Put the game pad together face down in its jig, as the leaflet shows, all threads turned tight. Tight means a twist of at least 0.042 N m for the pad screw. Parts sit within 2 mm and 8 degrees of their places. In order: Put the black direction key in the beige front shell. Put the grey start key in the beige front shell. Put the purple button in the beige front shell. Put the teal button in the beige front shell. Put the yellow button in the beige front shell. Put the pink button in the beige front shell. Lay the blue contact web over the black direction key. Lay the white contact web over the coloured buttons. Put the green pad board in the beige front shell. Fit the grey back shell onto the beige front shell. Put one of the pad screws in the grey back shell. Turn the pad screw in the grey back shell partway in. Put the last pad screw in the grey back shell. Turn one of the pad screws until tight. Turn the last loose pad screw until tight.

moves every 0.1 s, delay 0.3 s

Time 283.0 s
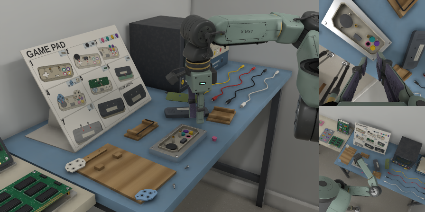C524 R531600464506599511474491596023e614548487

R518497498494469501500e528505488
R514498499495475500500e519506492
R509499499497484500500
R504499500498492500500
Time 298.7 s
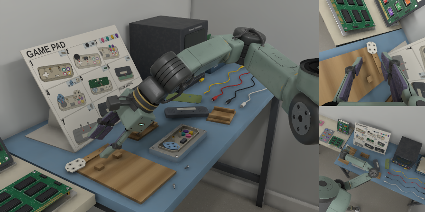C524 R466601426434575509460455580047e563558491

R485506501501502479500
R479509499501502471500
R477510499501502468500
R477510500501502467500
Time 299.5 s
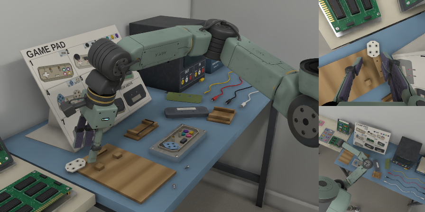C524 R455606426483598512446480581047e532550474

R497511503501501496500
R500506502
R500503501
hold
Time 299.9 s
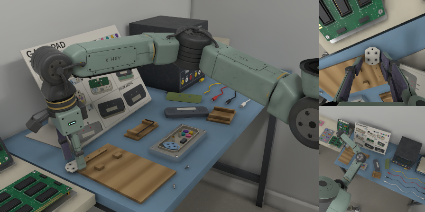C524 R449612426510599513444495582047e521554464

hold
R500500500500500500488
hold
hold
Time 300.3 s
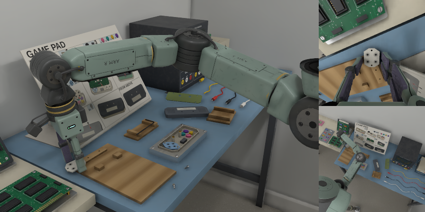C524 R450613426509599513444495583047e521554465

hold
R500498501
R500488500
R503478501500501501495
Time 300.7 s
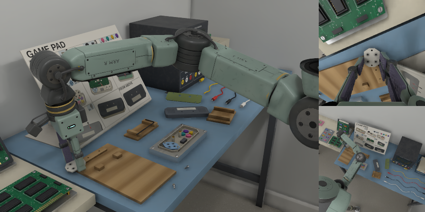C524 R450613426510599513444495583038e521554465

R517477508500507501500
R533485518499515502500
R544493525498520502500e542497535
R548498526498522502500
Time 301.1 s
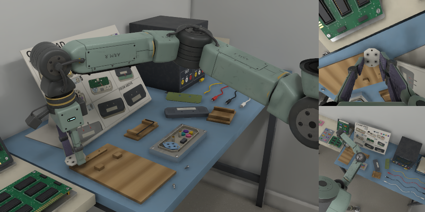C524 R452606427509599513447494585037e524550466

R550501526499523502500
R551501526499523502500
R551501527498523502500
R549501527498523502500
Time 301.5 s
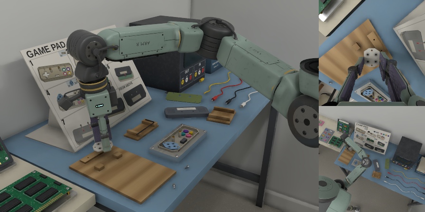C524 R471605438508599508475494597037e543549480

R550501527498523502500
R550500526498523502500
R550501526498523502500
R550501526499523502500
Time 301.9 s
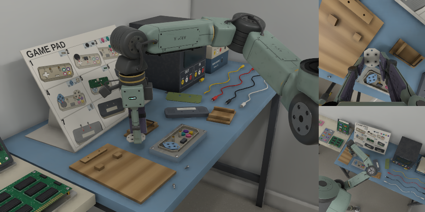C524 R494605450505600503511496599037e568548489

R548501526499522502500e565506499
R546501525499521502500
R534505518499516502500
R522507512499510501500
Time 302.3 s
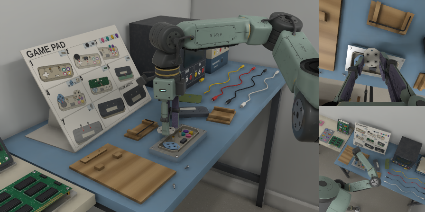C524 R512605459502600501539499592037e596549491

R509506505500505500500
hold
R500500500
hold
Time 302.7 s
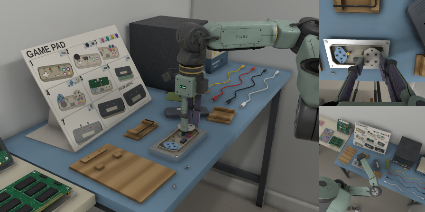C524 R523607465500600499554501584037e610551489

hold
hold
R500504500
R501507500
R501508500
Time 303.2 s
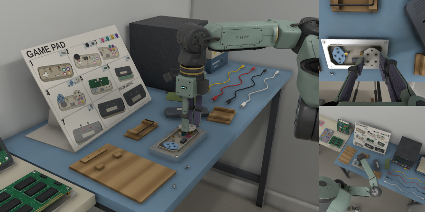C524 R523607465500600500554500584037e610551489

R500506500
hold
hold
hold
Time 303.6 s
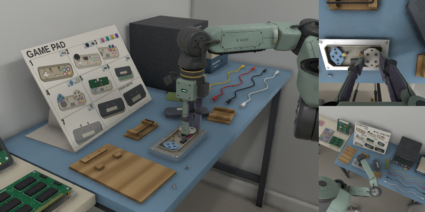C524 R523610465500600500554500584037e610552489

R500500500500500500510
R500500500500500500503
hold
hold
hold
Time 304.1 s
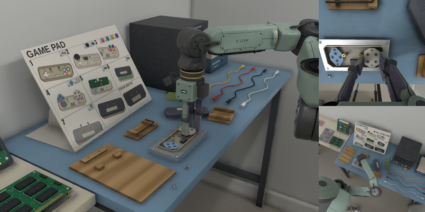C524 R523610465500600500554500584039e610552489

hold
R500488500
R500477501500502500475
R502474507499509500500
R505479514497517500500
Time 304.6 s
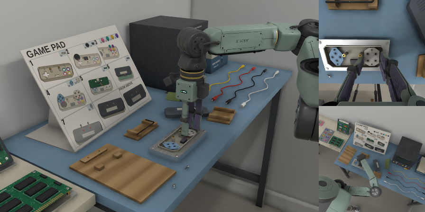C524 R523610465500600500554500584040e610552489

R507487522494526500500
R509495527493532501500
R510499529493534501500
R510499530493534501500
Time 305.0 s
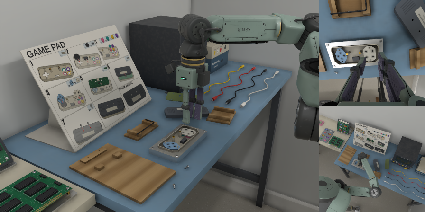C524 R525600470499600495572504569018e614547487

R510499530492535500500
R510499529492534500500
R510499529493534500500e516502493
R510499529493535501500
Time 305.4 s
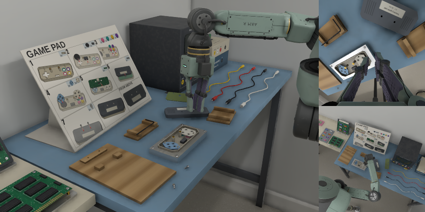C524 R528599481494599487594510533016e622548483

R508500528493534501500
R507500529493534500500
R506500530490533498500
R506501532486532496500
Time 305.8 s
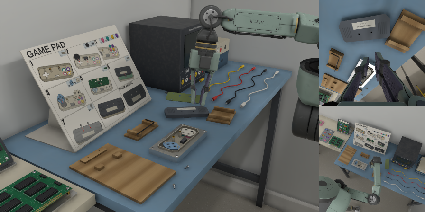C524 R532599493485597481598511482015e628548480

R505502533483531495500
R504502533482529495500
R503502535482529495500
R502503535482529495500
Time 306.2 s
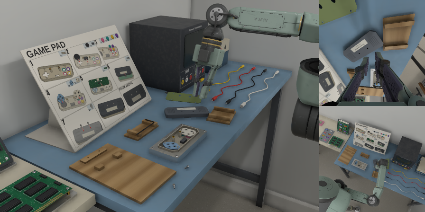C524 R535599506479594473579501439015e627548481

R502504534481530494500
R502504534481530494500
R502504533482529495500
R502504533482529495500
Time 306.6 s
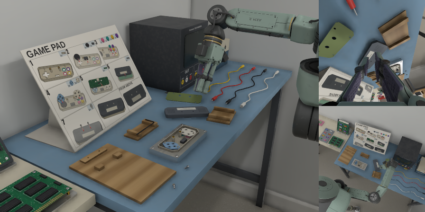C524 R536600520471587459546475415015e620551485

R502504533482529495500
R502504531483528495500
R501502523487521496500
R501502515492514497500
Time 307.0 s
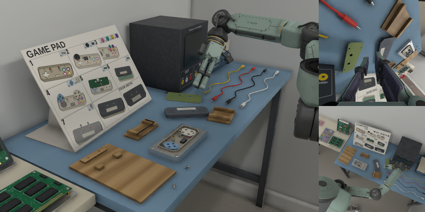C524 R537601534458577451506449414015e612557489

R499501507497506499500
R500500502499502499500
hold
hold
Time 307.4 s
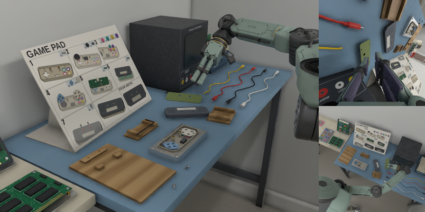C524 R537602543449571452481436426015e608560491

R501508503
R502515505501501500500
R501518505
R500516503
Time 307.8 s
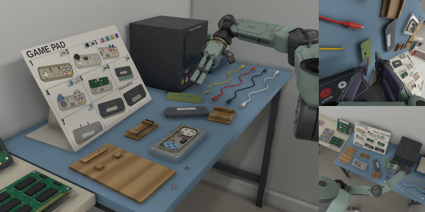C524 R537603543449571451481436426015e607560491

R497512500
R496509497
R495507495
R496506496
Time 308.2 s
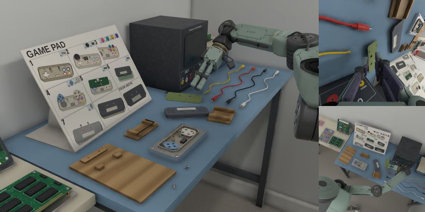C524 R537609545449571452480436426015e607563492

R497504497
hold
hold
hold
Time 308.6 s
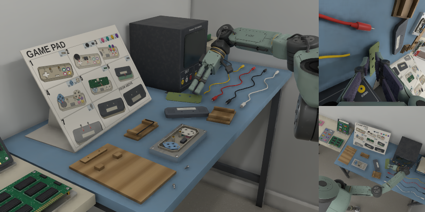C524 R536612543449571452480436426015e608564492

hold
R499501500
hold
R499502499
hold
R499501499
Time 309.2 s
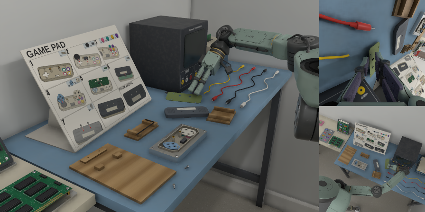C524 R535613543449571452480436426015e608564492

R499501499
hold
R500501499
R499501499
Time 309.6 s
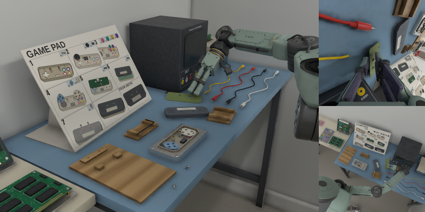C524 R535613542449571452480436426015e608564492

hold
hold
hold
R500498499
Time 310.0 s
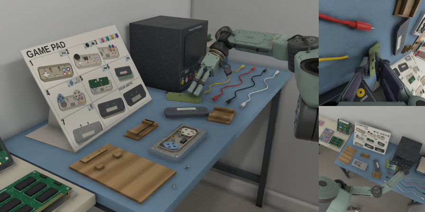C524 R535613542449571452480436426015e609564492

R500496498
R500494497
R499493497501500500500
R498492496504500499500
R498491494507500499500
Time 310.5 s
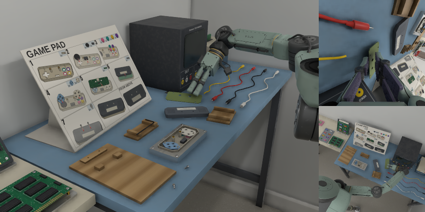C524 R535612541449571452480436426015e609563491

R499491493511500498500
R499493492513500497500
R498494492514500496500
R498495492513500496500
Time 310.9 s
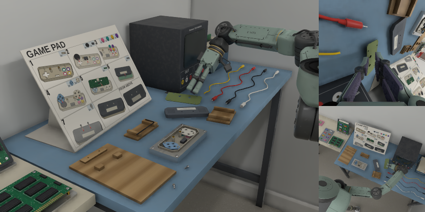C524 R534609539450576459479444420015e615558489

R498497494511500497500
R498499494508500498500
R499502496505500499500
R499503497503500499500e504501498
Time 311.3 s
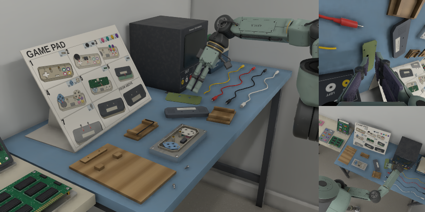C524 R533607536454585475476461411015e621549484

Re503503499
R500501500
hold
hold
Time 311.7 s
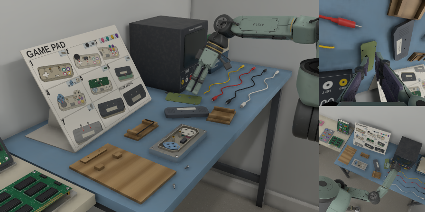C524 R532608534456587479476466409015e623548483

R502500504492501503510
R504499508484502506500
R505499511480503507500
R504498510479503507500
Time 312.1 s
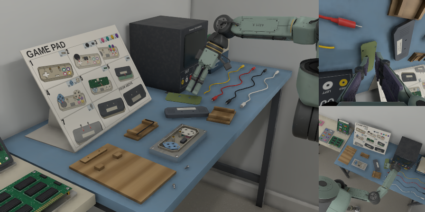C524 R533607535454586476476463410017e623550484

R504498510479503508500
R504499511479503508500
R504500511479504507500
R504501509480503506500
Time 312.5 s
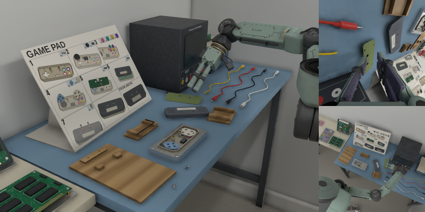C524 R535607539445570455478436427025e615561489

R502504506484503506500
R499508502489502504500
R497510499494501502500
R495510496
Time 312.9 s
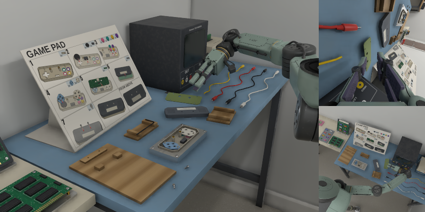C524 R536607543436550441482416448026e603572493

R495509496
R496506496
R495504496
R495503496
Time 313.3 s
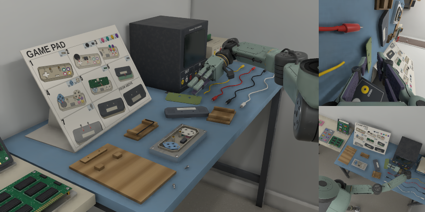C524 R535611542435545439484413453025e602576494

R497502497
hold
hold
hold
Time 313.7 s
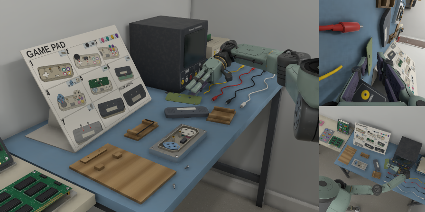C524 R533613541435545439483413453025e603576493

R500500500
R499500499
R499501499
R499501499
R499501499
R500500500
hold
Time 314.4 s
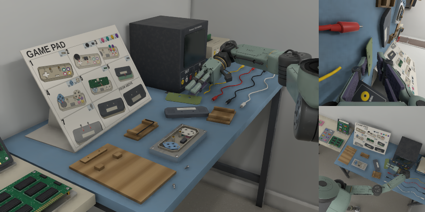C524 R533613540435545439483413453025e604576493

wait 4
R500501500500500500475
hold
hold
hold
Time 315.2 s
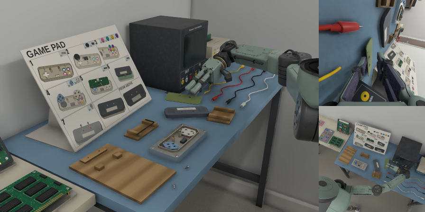C524 R533613540435545439483413453025e604576493

hold
hold
hold
hold
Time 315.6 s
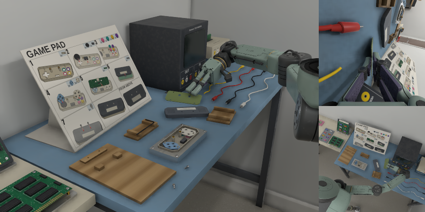C524 R533613540435545439483413453001e604576493

hold
Re501509499
Re500515500
Re500517499
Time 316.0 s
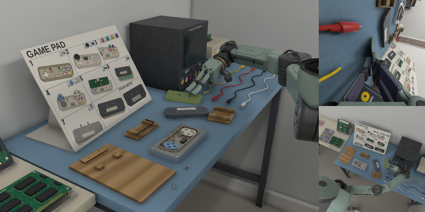C524 R533613540435545439483413453001e604576493

Re499517499
Re498517499
Re497516499
Re496516499
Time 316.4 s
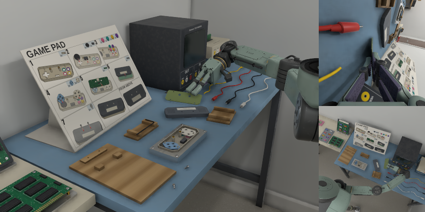C524 R533613540435545439483413453001e603583493

R500497500
R500492500
R502486498506496499500e505486501
R504483495514490497500e509472501
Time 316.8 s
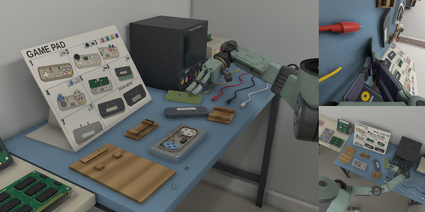C524 R533612540435545439483413453001e602588492

R506482493520486496500e512466501
R508481492523485496500e515468500
R509482490524484496500e519476497
R510483489524484497500e522479494
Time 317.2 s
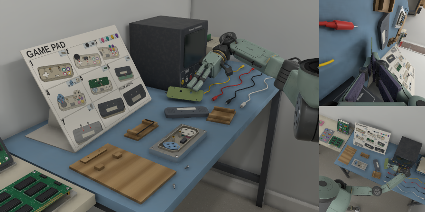C524 R534606539444558441487423437001e605579493

R512486487523484500500
R514487486522484503500
R516489485522483504500
R517490483522483504500
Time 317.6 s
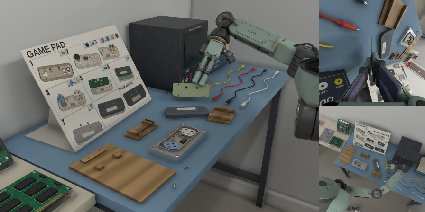C524 R538599534458578454502450414001e615570490

R517492483522484504500
R518494483522484504500
R517497483521483507500
R517499484520483510500
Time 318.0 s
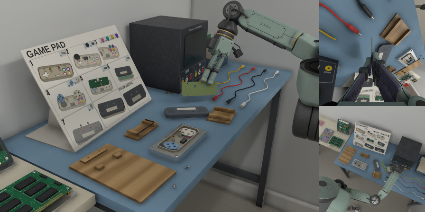C524 R546595526463589475528485405001e630568484

R517501484519484512500
R517502484518484514500
R516505485517483515500
R517507486517483515500
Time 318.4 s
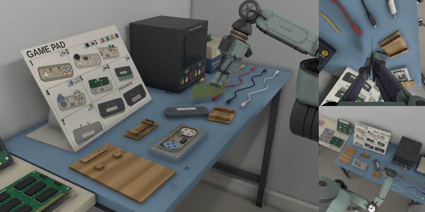C524 R553595520456589490548514413001e645574473

R517507485517483515500
R516507485518483515500e512550467
R515509486517483515500e506552468
R514510487516484514500
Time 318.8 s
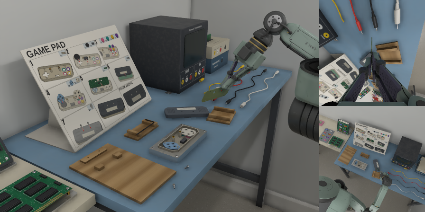C524 R559597514439579499560545434001e655591460

R513512489514485515500e490553474
R510512492511486515500e480554480
R508514494508488514500e475548486
R506514495507489512500e478538488
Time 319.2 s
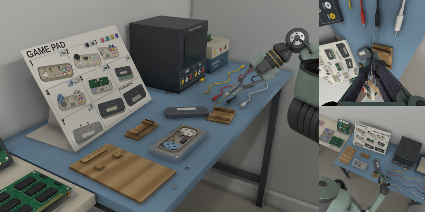C524 R566601509423564501559571462001e655613447

R504510497505492508500
hold
hold
R500501500
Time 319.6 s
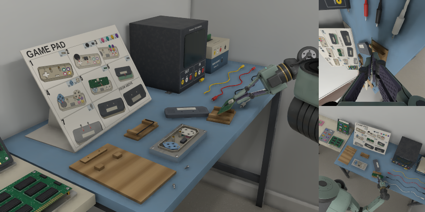C524 R568606507413550494550584478001e647629442

R500503500
R500504500
R500503500
hold
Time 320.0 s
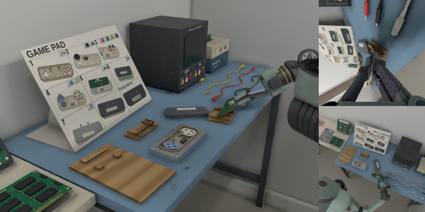C524 R568607507414550494550584478001e647629442

R500501500500500500540
R500501500500500500540
R499500500500500500540
R499500500500500500540
